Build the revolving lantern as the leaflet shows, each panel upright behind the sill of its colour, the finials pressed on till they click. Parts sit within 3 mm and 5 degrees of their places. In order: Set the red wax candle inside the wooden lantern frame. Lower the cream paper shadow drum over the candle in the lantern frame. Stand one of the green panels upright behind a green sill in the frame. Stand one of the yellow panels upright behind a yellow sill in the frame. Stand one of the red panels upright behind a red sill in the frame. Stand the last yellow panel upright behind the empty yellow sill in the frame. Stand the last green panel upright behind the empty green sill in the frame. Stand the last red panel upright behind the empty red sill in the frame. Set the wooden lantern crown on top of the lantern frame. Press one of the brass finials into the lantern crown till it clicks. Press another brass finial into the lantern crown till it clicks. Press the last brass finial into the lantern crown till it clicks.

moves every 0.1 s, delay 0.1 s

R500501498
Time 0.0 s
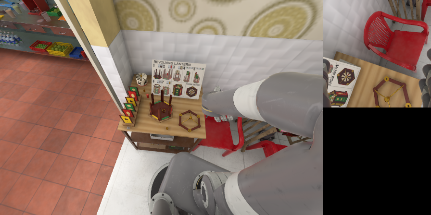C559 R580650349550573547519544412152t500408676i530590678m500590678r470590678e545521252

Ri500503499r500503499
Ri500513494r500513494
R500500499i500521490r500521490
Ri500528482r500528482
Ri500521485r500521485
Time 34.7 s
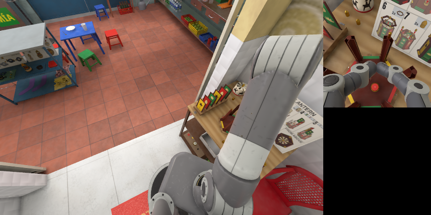C559 R637685349537573558584500445000t500487675i530611668m500508678r470610668e562547306

R500488500t500497500i500503498m500503500r500503498
R504483506t500486501i500509493m500515501r500510493
R509483514t500479500i500513490m500524500r500514490
R511483525t500480500i500511491m500522500r500512491e506498496
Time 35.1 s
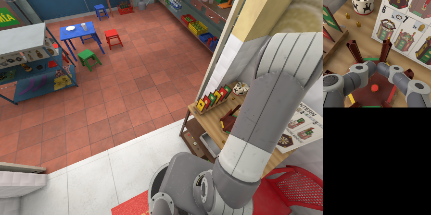C559 R638679351537572558584500445009t500482676i530615664m500514678r470616664e561543301

R510485533
R506488538t500494500i500502498
R502493540i500503497m500502500
R499497541500499500500
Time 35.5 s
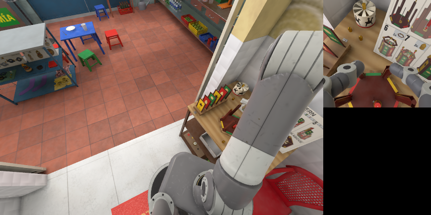C559 R643673369537573558584501445043t500466676i530622660m500532678r470624657e561543301

R497499541
R496501540500498500500t500501500m500499500
R495503541
R495505541500498500500e515520516
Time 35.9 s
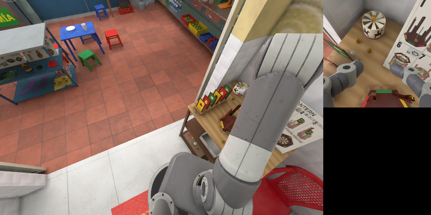C559 R641673388535573558585501447043t500466676i530622659m500532678r470625657e562547306

R495506540500498500500e520521514
R496507538500498500500e523522514
R496509538500498500500e528524513
R497513538499498500500
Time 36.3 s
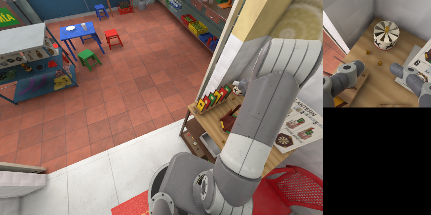C559 R640676404533574559586501450042t500466676i530622659m500532678r470625657e569554310

R499515537500497500500
R505514535501497500500
R508515533500498500500e562544498
R517515530501498500500e558552498
